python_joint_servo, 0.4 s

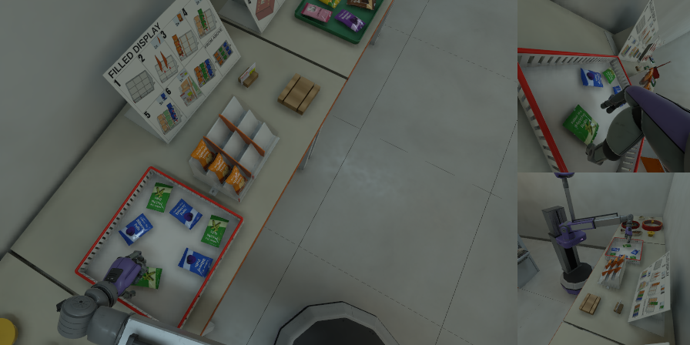R joints -35 98 258 -37 -101 68, 699 326 80, -21 -13 -97, 71 -70 -5, 68, tips 15 6 122, 24 89 123, 6 89 123, -9 31 78, -18 32 71. Torso joints 534. Base. Camera 446 114 1097, 27 -21 -94, -60 -80 1
arm.servo_j([-0.609, 1.708, 0.258, -0.638, -1.766, 1.188])
arm.gripper.move(0.068)
arm.move_thumb(0.015, 0.006, 0.122)
arm.move_index(0.024, 0.089, 0.123)
arm.move_middle(0.006, 0.089, 0.123)
arm.move_ring(-0.009, 0.031, 0.078)
arm.move_little(-0.018, 0.032, 0.071)
torso.move(0.534)
base.move(0.000, 0.000, 0.000)

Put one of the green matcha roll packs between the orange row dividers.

arm.servo_j([-0.606, 1.671, 0.257, -0.641, -1.743, 1.223])
arm.move_little(-0.018, 0.033, 0.071)
